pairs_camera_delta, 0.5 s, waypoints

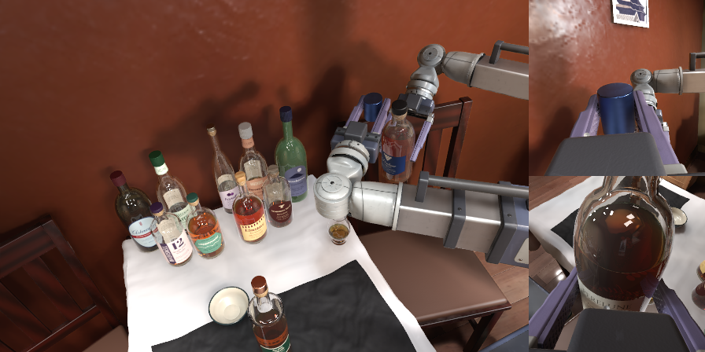R 320 -59 889, -37 93 0, -81 -32 49, 71. L 218 -144 730, 44 -74 50, 88 23 -42, 35. Camera 922, -13 -73 -67

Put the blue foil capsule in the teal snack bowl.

R: position x=-1 y=-1 z=-3 rotation rx=-0.7 ry=-0.3 rz=+0.5 grip=-10 | L: position x=-78 y=+25 z=+38 rotation rx=-10.2 ry=-15.8 rz=-11.1 grip=-4
